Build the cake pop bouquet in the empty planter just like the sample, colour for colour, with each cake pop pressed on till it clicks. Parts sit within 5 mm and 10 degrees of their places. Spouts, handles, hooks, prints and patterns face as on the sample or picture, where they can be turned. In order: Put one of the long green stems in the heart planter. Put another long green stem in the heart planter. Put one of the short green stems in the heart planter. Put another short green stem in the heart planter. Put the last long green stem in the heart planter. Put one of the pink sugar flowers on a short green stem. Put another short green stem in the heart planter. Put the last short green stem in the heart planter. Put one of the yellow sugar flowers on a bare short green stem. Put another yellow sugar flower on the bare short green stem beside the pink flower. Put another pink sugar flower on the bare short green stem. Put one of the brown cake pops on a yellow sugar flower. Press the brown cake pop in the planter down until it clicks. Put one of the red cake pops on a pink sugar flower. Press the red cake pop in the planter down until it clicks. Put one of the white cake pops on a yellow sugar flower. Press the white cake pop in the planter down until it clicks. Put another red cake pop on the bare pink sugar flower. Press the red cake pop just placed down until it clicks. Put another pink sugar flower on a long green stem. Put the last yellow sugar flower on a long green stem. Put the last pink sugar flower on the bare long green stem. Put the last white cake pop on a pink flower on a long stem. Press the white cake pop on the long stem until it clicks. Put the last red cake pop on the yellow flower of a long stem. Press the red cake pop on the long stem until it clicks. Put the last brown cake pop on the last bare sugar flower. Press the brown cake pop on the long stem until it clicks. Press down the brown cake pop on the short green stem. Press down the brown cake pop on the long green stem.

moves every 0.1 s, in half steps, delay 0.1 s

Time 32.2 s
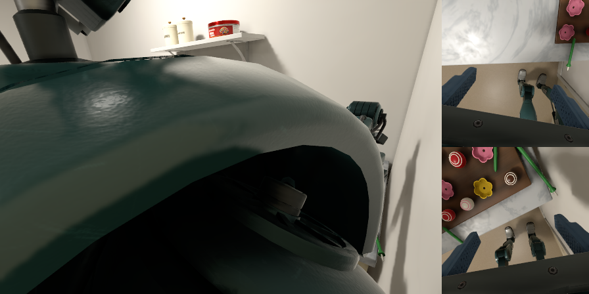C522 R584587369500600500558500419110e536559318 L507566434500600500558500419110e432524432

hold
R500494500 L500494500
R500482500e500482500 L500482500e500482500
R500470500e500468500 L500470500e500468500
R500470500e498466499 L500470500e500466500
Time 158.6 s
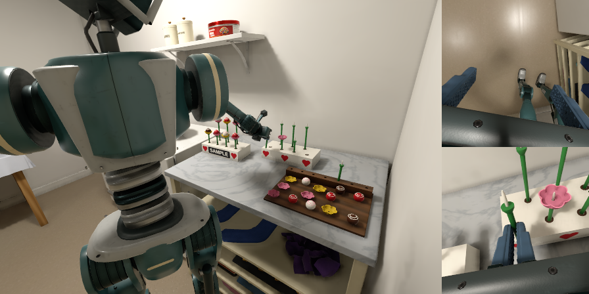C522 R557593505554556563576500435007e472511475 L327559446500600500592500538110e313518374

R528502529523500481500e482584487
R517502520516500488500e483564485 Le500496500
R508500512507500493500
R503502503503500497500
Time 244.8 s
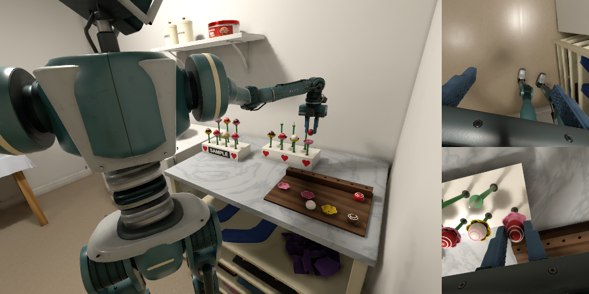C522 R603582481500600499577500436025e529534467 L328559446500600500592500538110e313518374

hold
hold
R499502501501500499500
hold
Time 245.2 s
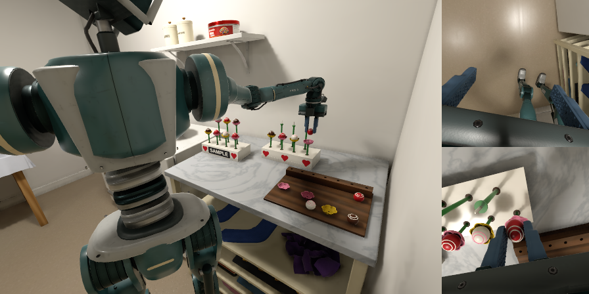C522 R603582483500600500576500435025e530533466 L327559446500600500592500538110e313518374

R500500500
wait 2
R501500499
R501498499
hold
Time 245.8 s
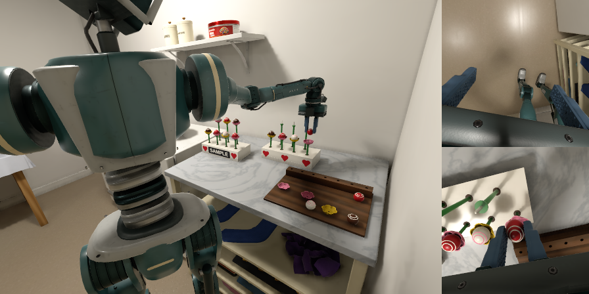C522 R603582483500600500576500435025e530533467 L327559446500600500592500538110e313518374

hold
hold
R499502499
R496504496
R494506494
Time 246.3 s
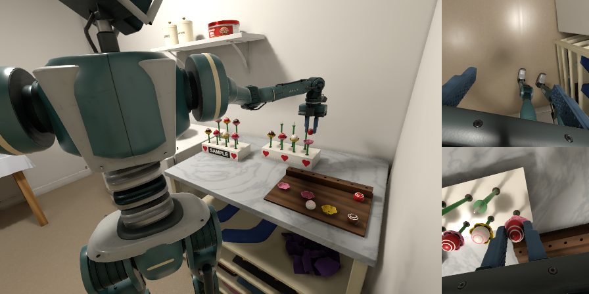C522 R603582482500600500576500435025e530533467 L328559446500600500592500538110e313518374

R495506491499500501500
R495506491
R493506493
R494508494
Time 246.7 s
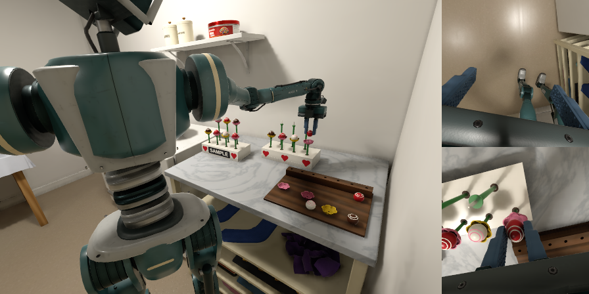C522 R602583481500600499576500435025e528535467 L328559446500600500592500538110e313518374

R494508494
R493506493
R494506494
R500510497500500500507e496498501
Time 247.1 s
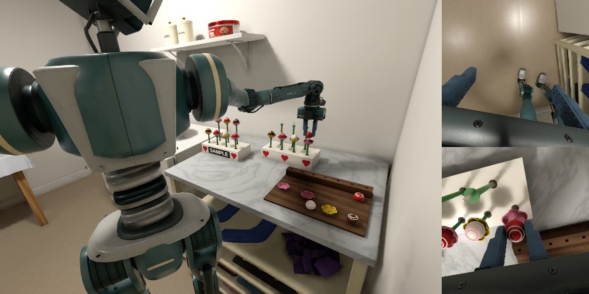C522 R600585479500600499576500435028e527536467 L328559446500600500592500538110e313518374

R500512500500500500507
R500510500
R500510500500500500507
R500512500
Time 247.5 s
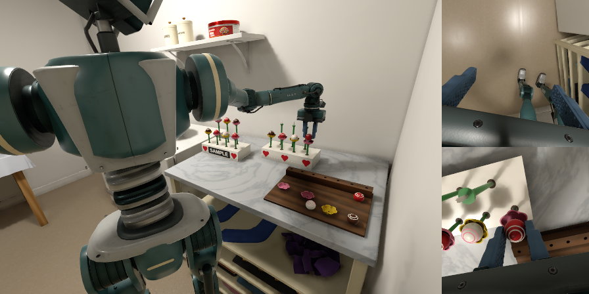C522 R600587479500600499576500435029e526536467 L328559446500600500592500538110e313518374

R500512500
R500510500500500500507
R500510500
R500512500
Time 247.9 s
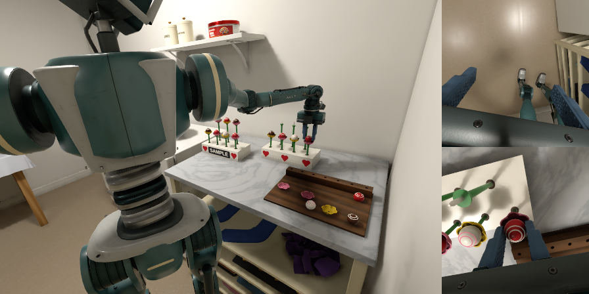C522 R600590479500600499576500435030e526537467 L327559446500600500592500538110e313518374

R500508500
R500500500
hold
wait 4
R500500500500500500510
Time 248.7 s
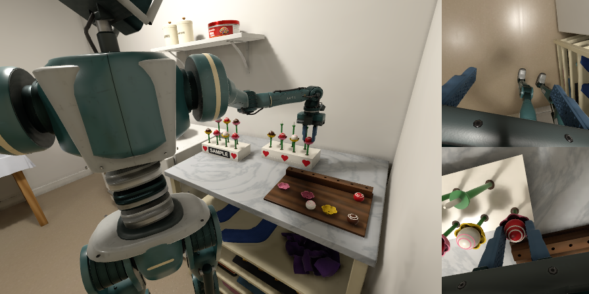C522 R600591479500600500576500435030e526538467 L327559446500600500592500538110e313518374

R500500500500500500509
hold
hold
hold
R500494500
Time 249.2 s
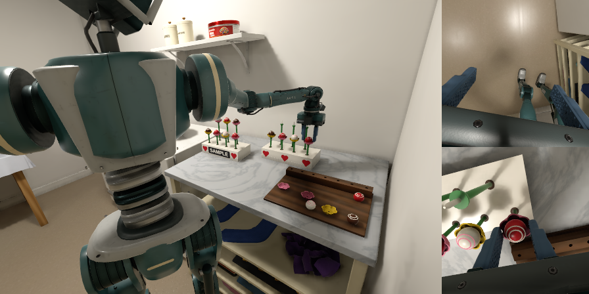C522 R600591479500600500576500435039e526538467 L327559446500600500592500538110e313518374

R500484500
R500476500
R500474500
R500482500501500499500
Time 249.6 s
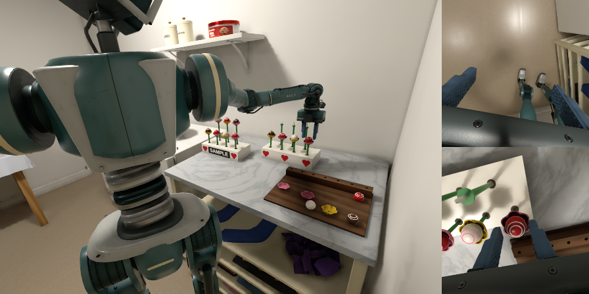C522 R600587479500600500576500435039e526537467 L327559446500600500592500538110e313518374

hold
hold
R500500500500500500474
hold
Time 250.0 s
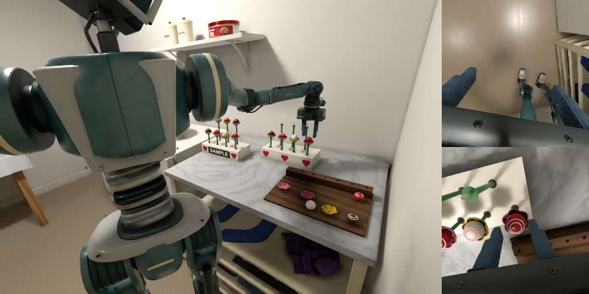C522 R600585479500600500576500435039e526536468 L327559446500600500592500538110e313518374

hold
hold
hold
R500504500
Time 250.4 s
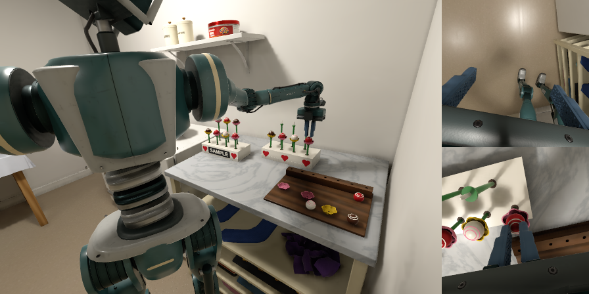C522 R600585479500600500576500435013e526536468 L327559446500600500592500538110e313518374

R499512501
R499518501
R499518501
R500520503
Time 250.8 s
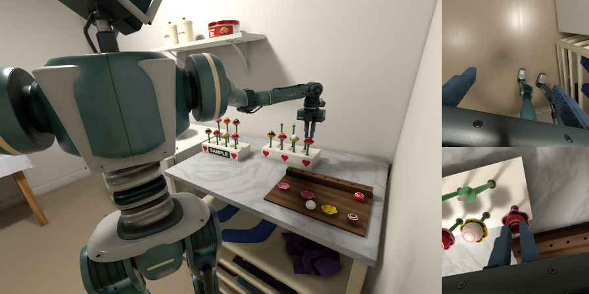C522 R600587479501600500576499435013e526536467 L327559446500600501592500538110e313518374

R498520504500500503500
hold
hold
R498512504
R500504503
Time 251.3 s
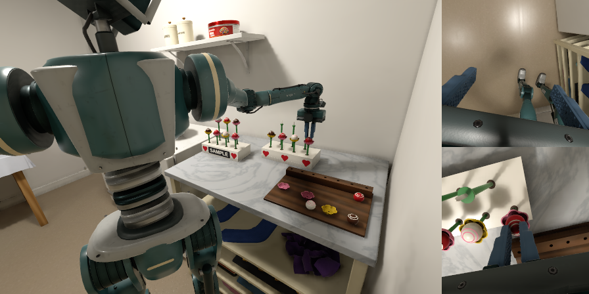C522 R600587479501600500576499435013e526537467 L327560446500600501592500538110e313518374

R500500500
R500496500
R499492501
R500486500
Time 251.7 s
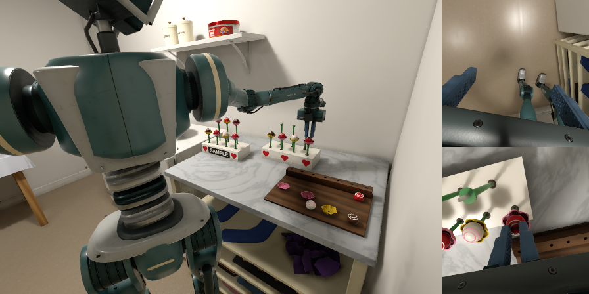C522 R600586479500600500576500435013e526536467 L327559446500600500592500538110e313518374

R499480499
R497478494500500500540
R481490477501504499540
R463506458503508497540
